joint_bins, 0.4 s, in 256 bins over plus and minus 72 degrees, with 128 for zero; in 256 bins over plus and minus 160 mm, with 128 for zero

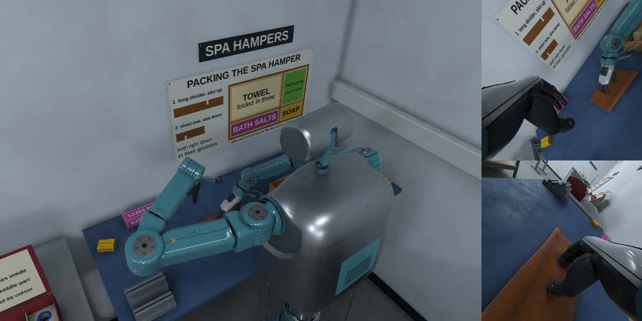R joints 67 12 -97 71 87 -36 -29, 445 51 22, -1 0 -100, 13 99 0, 45, tips 15 17 124, 21 76 125, 4 76 126. L joints 101 82 -80 141 80 -72 42, 368 260 333, 0 0 -100, -94 35 0, 30, tips 15 -24 124, 21 -69 125, 4 -69 125. Torso joints 381. Base. Camera -478 696 1200, 64 -48 -60, -59 -81 2

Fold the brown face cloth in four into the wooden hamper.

127 127 128 127 128 129 128 88 128 133 128 128 124 128 128 123 128 128 128 128 128 128 128 128 81 128 128 128 128 128 128 128 128 128 128 128 128 128
